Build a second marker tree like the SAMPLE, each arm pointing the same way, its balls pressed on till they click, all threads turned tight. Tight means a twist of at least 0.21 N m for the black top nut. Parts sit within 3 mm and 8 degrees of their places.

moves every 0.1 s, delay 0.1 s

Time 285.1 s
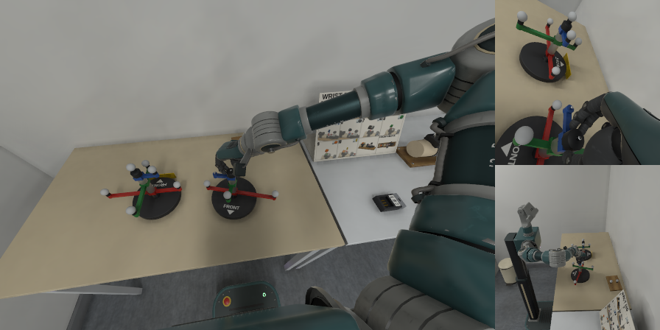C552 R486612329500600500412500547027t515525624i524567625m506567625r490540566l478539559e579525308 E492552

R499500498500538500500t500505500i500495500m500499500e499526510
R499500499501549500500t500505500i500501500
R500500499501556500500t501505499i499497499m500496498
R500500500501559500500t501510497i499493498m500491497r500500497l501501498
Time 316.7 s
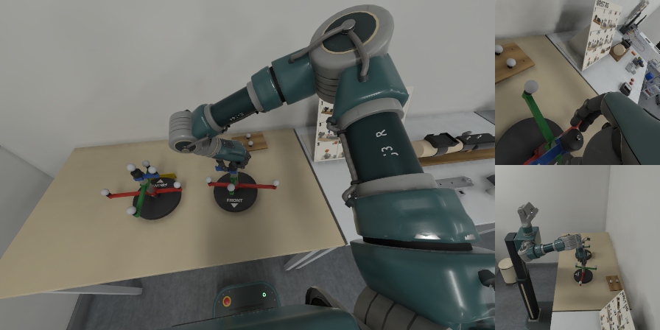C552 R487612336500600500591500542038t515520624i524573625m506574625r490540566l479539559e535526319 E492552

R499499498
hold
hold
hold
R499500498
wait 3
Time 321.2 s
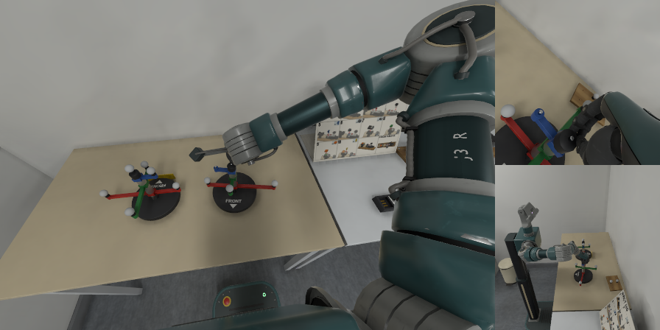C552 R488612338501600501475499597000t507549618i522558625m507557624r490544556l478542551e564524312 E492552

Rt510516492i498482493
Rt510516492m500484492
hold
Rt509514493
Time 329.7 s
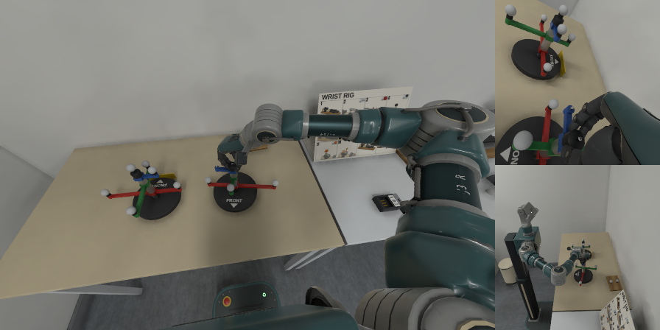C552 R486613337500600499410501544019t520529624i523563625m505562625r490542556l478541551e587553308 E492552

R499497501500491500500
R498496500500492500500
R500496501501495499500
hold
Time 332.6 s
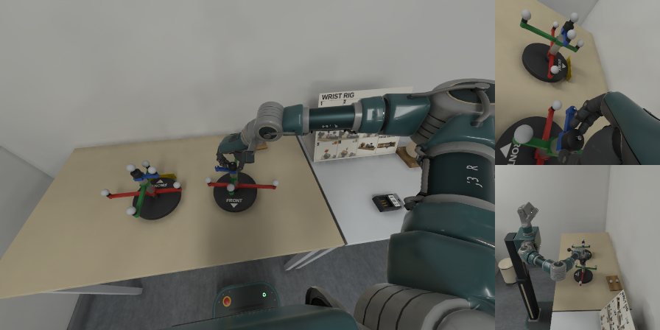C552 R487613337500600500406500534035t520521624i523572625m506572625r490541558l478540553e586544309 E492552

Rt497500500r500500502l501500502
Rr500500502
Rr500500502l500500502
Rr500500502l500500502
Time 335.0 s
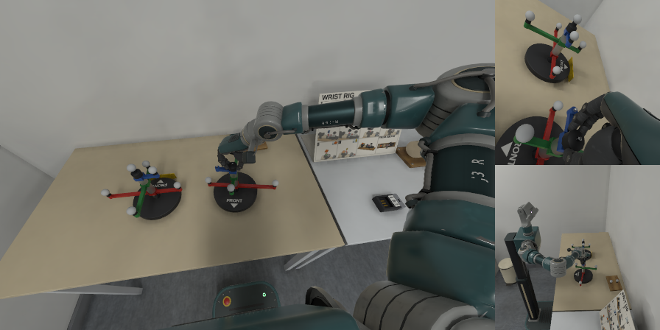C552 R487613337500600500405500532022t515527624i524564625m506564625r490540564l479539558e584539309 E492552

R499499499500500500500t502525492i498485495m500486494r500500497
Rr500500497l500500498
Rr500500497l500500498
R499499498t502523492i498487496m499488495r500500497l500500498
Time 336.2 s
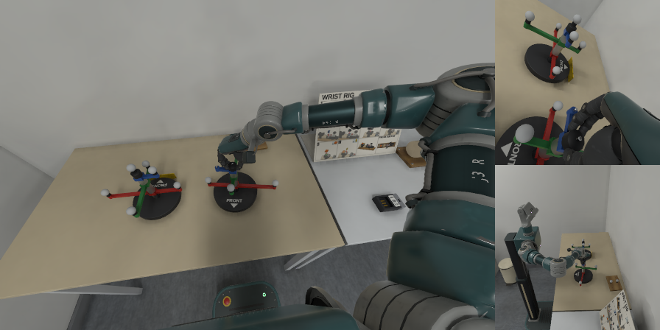C552 R487613337500600500405500532021t515527624i524563625m506563625r490542557l478541551e584539309 E492552

R499500499500504500500t500499500i500501500m500501500
R499500498500505500500t500499500
R499500498500506500500t500499500i500502500m500502500l500500501
R499500498500513500500t500498500i500502500m500502500
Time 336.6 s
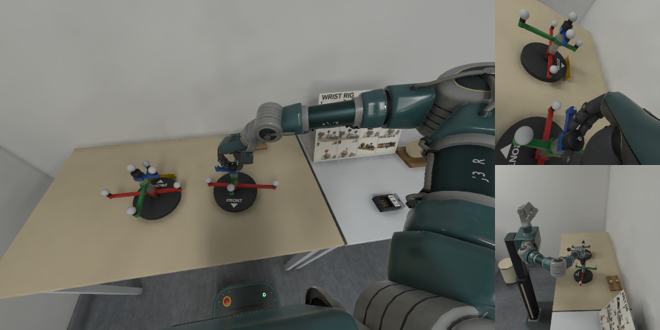C552 R486613337500600500407500537025t515525625i524565626m506565626r491541557l478541551e584538309 E492552

R500500499500522499500t500495500i500506500m500507500r500499502
R499499498500532499500t500494500i500507500m500508500r500498503l501498503e496508504
R499499499501540500500t500497500r499499506l500499503
R499499499501547501500r499500504l501498503
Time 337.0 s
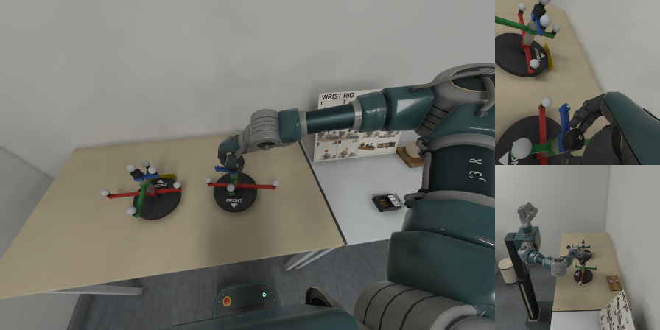C552 R487613337500600499425501566037t515520625i524571625m506572626r491540559l479540554e583539309 E492552

R499499500501550501500r499500502l500499505
R498499499500552500500r500500502e461503520
R499500499500552500500r500500502
R500500499500553499500r500500502
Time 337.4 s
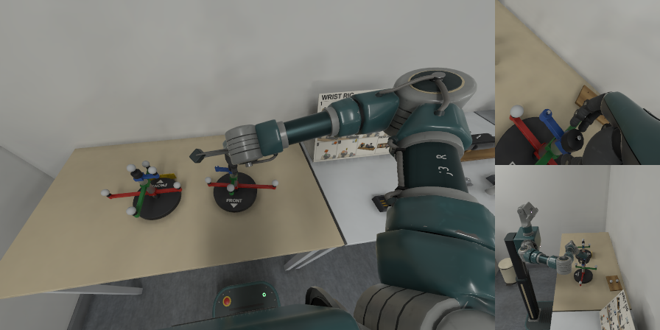C552 R487613337499600500484500599038t515520625i524573625m506574626r490540563l478539559e573543315 E492552

R501501498500552499500r500500502e454506515
R500500497500546499500
R500499497500537499500e466494506
R500500497499523499500e476488502
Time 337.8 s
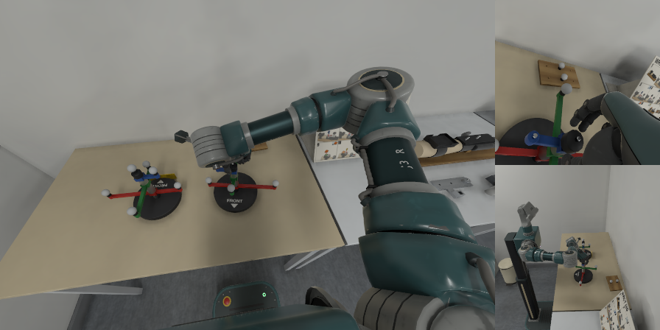C552 R488613337499600501548500588038t515520625i524573625m506574626r490540566l478539559e556545321 E492552

R500499499500510499500
hold
hold
hold
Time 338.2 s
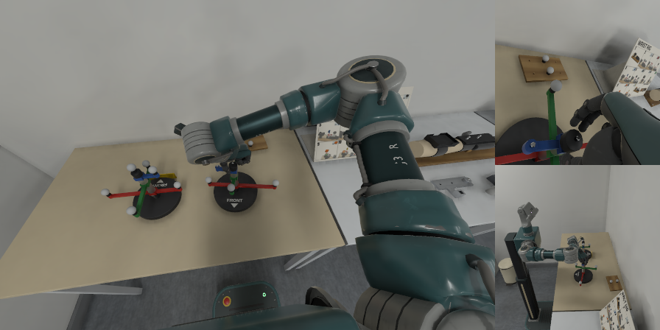C552 R488612337500600500560500580038t515520625i524573625m506574626r490540566l478539559e550541322 E492552

hold
R497500498
R496500499e496495500
Re497495500
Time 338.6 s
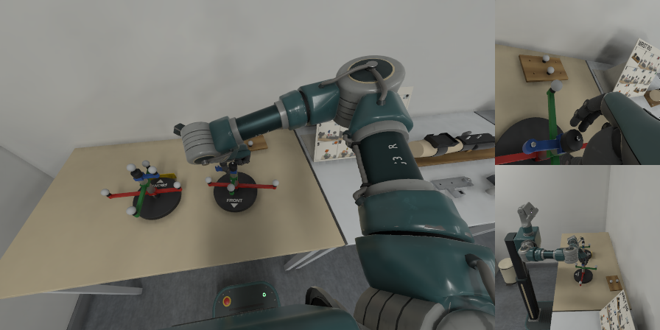C552 R487612337500600500560500580038t515520625i524573625m506574626r490540566l478539559e550541322 E492552

R498499499500501500500
hold
hold
hold
R499499499500499500500t500506500i500495500m500494500
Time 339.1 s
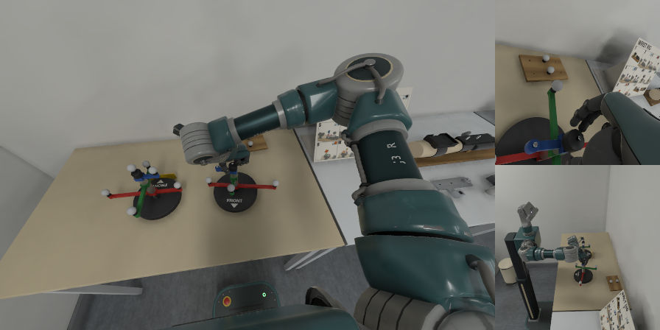C552 R487613337500600500561500579038t515520625i524573625m506574626r490540566l478539559e549540322 E492552

hold
R499500499500499500500t500505500i500494500m500494500
R499500499500499500500t500505500i500494500m500494500
R499500499500498500500t500505500i500494500m500494500
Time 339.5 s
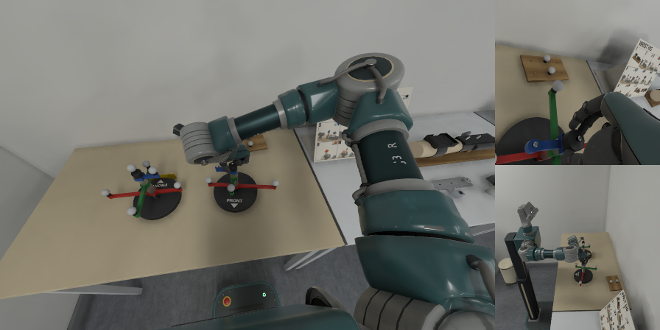C552 R487613337500600500560500580027t515525625i524567626m506567626r490540566l478539559e549540322 E492552

R500499499500498500500t500500499i500494500m500499500
R499500498500496500500t501508498i499496499m500496498
R499500498500493500500t502522493i498491496m500489495r500501498l501501498
R499499498500488500500t503533487i497486494m500484492r500500497
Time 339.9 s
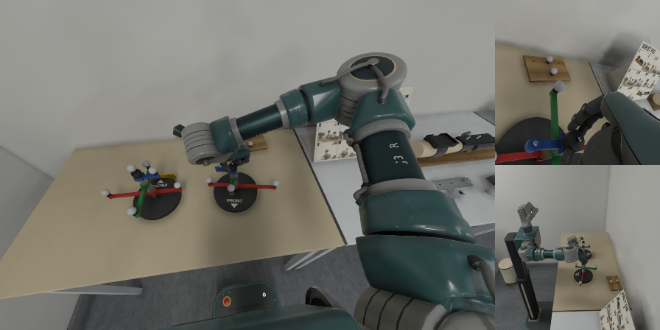C552 R487613337500600500556500583022t515527624i524563626m506565626r490540566l478539559e550540322 E492552

R500499498500484500500t503531488i498485494r500500497l501501497
R499498499501482500500t501527491i498487496m499487495r500500497
R499498499501482500500t499530489i498485495m499486494r500500497l500500498
R499498499500482500500t498533486i497483494m499485493r500500497l500500498
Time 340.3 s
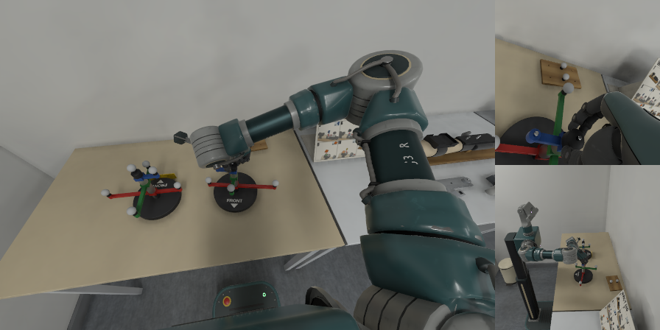C552 R487613337500600500537500593020t520529624i524564625m506563625r490540562l479540556e554539321 E492552

R499498499500482500500t497534485i497481493m500484493r500500497l500500498
R499498499500481500500t495534485m500485493l500501498
R499498499500481500500t493534485r500501497l500501498
R498499499500481500500t490534485l500501498
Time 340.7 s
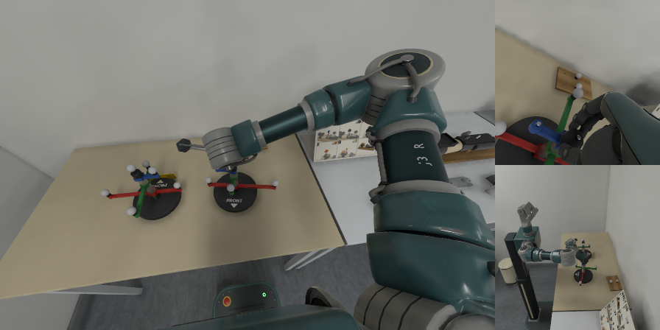C552 R487613337500600500514500599018t524529624i523564625m505561625r490540559l479541553e560538319 E492552

R498499499501481500500
R498499499500481500500t488534485r499501499l500501499
R498499499500481500500
R498499499500481500500t488534485r500502499
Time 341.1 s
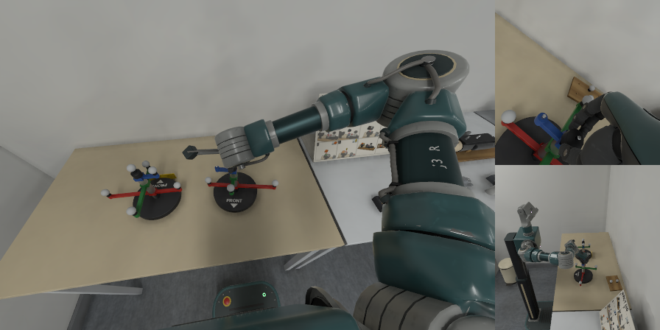C552 R487613337500600500489500599019t522529624i523564625m505562625r490541557l478542551e567538317 E492552

R499499500500483500500
R500499500500489500500
Ri498484494
hold
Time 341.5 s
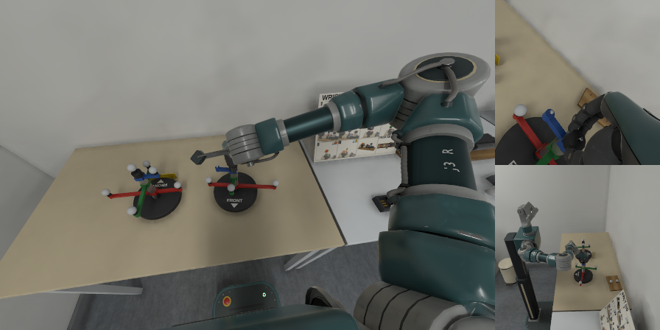C552 R487613337500600500470500595020t514529624i524562625m506564626r490543556l478542551e573538315 E492552

R501498501
hold
R501499501500497500500t499532486i498487495
R501499501500491500500t498530488m500484493
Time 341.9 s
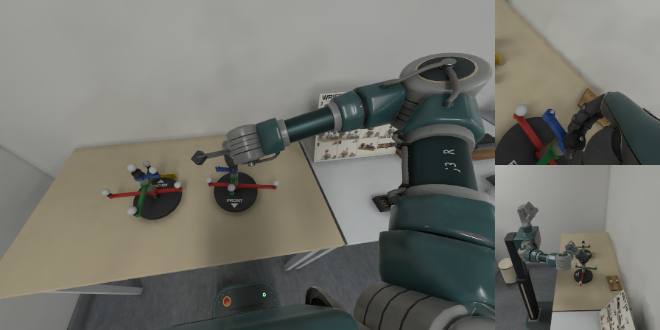C552 R487613337500600500469500595019t513529624i524562625m506565626r490543556l478542551e573538315 E492552

R501499501500483499500i498488496m500485493
R502499501500475499500t499529488i497489496e519495489
R502499501500470500500t499528489m499485494
R502499502500468500500
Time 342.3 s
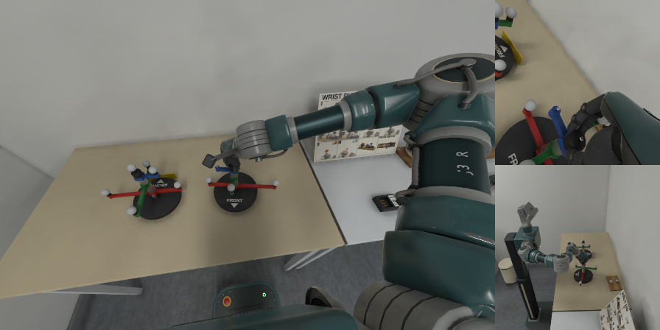C552 R487612337500600500444500583020t512528624i524561625m507565625r490543556l478542551e577537313 E492552

R501499502500471500500
R501499502500476499500t500527490i498489496m499486494
R501499502500485500500
R501499503500493500500e501494498
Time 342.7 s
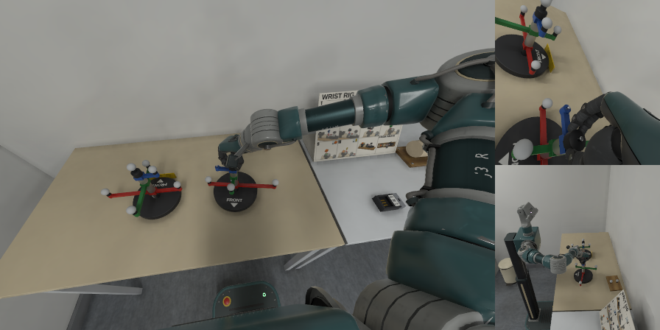C552 R486612337500600500418500557020t512528624i524562625m506565625r490543556l478542551e582534310 E492552

hold
hold
hold
R499500499500500500500t501527490
hold
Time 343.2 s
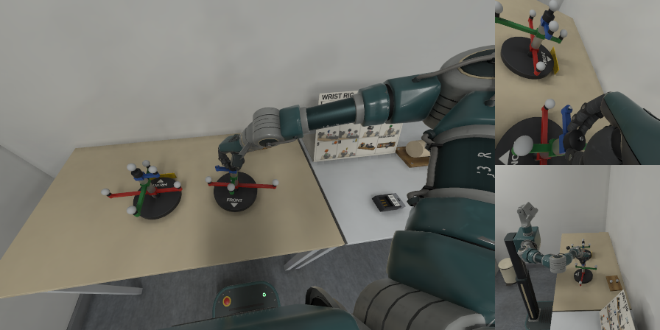C552 R487612337499600500415500553020t513528624i524562625m506565625r490543556l478542551e582533309 E492552

hold
hold
R499499498500500500500
hold
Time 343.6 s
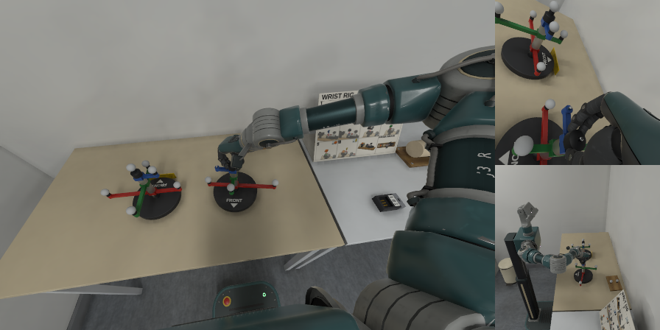C552 R486612336499600500415499553020t513528624i524562625m506565625r490543556l478542551e582533309 E492552

hold
Rt503527490
R499499499t502520494i498492498m500490496
R500499501500501499500t500506499i500498499m500497499
R500498503t500499500i500501500m500501500
R500498503500501499500t500499500i500501500m500501500
